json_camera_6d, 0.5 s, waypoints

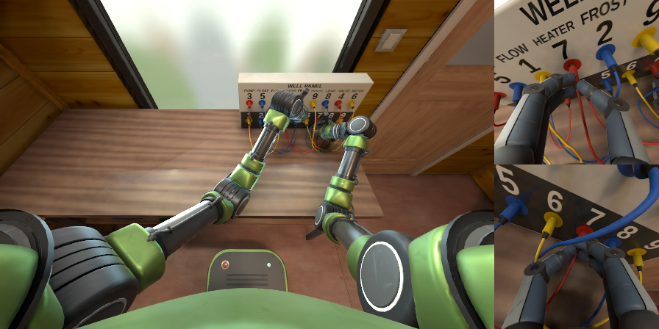R 350 -189 812, 0 -40 92, 89 -41 -18, 0, tips 0 -10 146, 12 4 147, -12 8 148. L 184 -247 729, 0 -40 92, 89 42 18, 0, tips 0 9 145, 12 -10 147, -12 -7 147. Base. Head 0 56. Camera 638, 0 -55 -83
{"right": {"position": [0.350, -0.189, 0.812], "rotation": [-0.451, -0.819, -0.355, 0.892, -0.414, -0.180], "gripper": 0.000, "thumb": [0.000, -0.010, 0.146], "index": [0.012, 0.004, 0.147], "middle": [-0.012, 0.008, 0.148]}, "left": {"position": [0.184, -0.247, 0.729], "rotation": [0.455, -0.816, -0.356, 0.890, 0.419, 0.179], "gripper": 0.000, "thumb": [0.000, 0.009, 0.145], "index": [0.012, -0.010, 0.147], "middle": [-0.012, -0.007, 0.147]}, "base": [0.000, 0.000, 0.000], "head": [0.001, 0.981]}

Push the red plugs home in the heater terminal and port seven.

{"right": {"position": [0.352, -0.207, 0.823], "rotation": [-0.452, -0.818, -0.356, 0.892, -0.414, -0.180], "gripper": 0.000, "thumb": [0.000, 0.016, 0.132], "index": [0.012, -0.013, 0.137], "middle": [-0.012, -0.014, 0.137]}, "left": {"position": [0.188, -0.266, 0.736], "rotation": [0.456, -0.816, -0.355, 0.890, 0.419, 0.178], "gripper": 0.000, "thumb": [0.000, -0.015, 0.132], "index": [0.012, 0.011, 0.138], "middle": [-0.012, 0.012, 0.138]}, "base": [-0.001, 0.000, -0.001], "head": [0.001, 0.980]}
